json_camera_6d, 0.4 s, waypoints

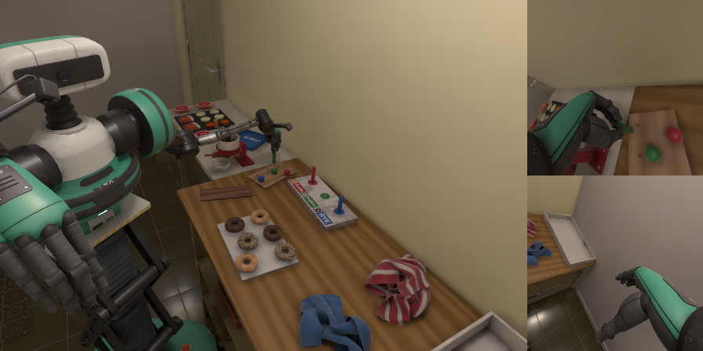R -233 105 390, 0 84 55, 85 29 -44, 96, tips 15 -12 123, 21 106 124, 4 106 125, -13 107 122, -28 104 102. L 50 -119 1524, -1 83 56, -35 53 -78, 11, tips 15 -34 124, 24 -60 125, 6 -61 125, -10 -40 64, -21 -39 58. Base. Camera 841, 0 -83 -55
{"right": {"position": [-0.233, 0.105, 0.390], "rotation": [0.527, -0.466, 0.711, 0.850, 0.291, -0.439], "gripper": 0.096, "thumb": [0.015, -0.012, 0.123], "index": [0.021, 0.106, 0.124], "middle": [0.004, 0.106, 0.125], "ring": [-0.013, 0.107, 0.122], "little": [-0.028, 0.104, 0.102]}, "left": {"position": [0.050, -0.119, 1.524], "rotation": [0.937, 0.202, -0.283, -0.348, 0.526, -0.776], "gripper": 0.011, "thumb": [0.015, -0.034, 0.124], "index": [0.024, -0.060, 0.125], "middle": [0.006, -0.061, 0.125], "ring": [-0.010, -0.040, 0.064], "little": [-0.021, -0.039, 0.058]}, "base": [0.000, 0.000, 0.000]}

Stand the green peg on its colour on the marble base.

{"right": {"position": [-0.234, 0.106, 0.390], "rotation": [0.526, -0.466, 0.711, 0.850, 0.293, -0.437], "gripper": 0.096, "thumb": [0.015, -0.012, 0.123], "index": [0.021, 0.106, 0.124], "middle": [0.004, 0.106, 0.125], "ring": [-0.013, 0.107, 0.122], "little": [-0.028, 0.104, 0.102]}, "left": {"position": [0.105, -0.105, 1.449], "rotation": [0.937, 0.204, -0.284, -0.350, 0.525, -0.776], "gripper": 0.000, "thumb": [0.015, -0.040, 0.123], "index": [0.023, -0.058, 0.125], "middle": [0.006, -0.057, 0.124], "ring": [-0.010, -0.041, 0.061], "little": [-0.021, -0.040, 0.055]}, "base": [0.000, 0.000, 0.000]}
